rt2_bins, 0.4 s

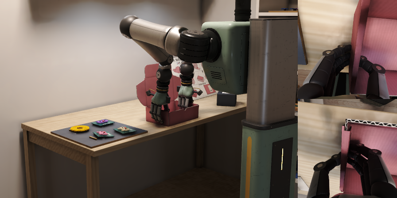R 577 -145 32, 8 -9 -99, -37 92 -11, 4, tips 0 -15 142, 23 11 143, 0 7 146, -23 3 147. L 512 86 31, 13 4 -99, 20 -98 -1, 3, tips 0 24 142, 23 3 144, 0 3 145, -23 3 145. Base. Camera -1130 1235 563, 81 -54 -21, -55 -83 -1

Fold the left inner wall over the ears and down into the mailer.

0 144 149 128 127 128 126 255 128 128 128 128 128 128 128 128 128 128 128 128 145 149 128 128 128 126 255 128 128 128 128 128 128 128 128 128 128 128 128 128 128 128
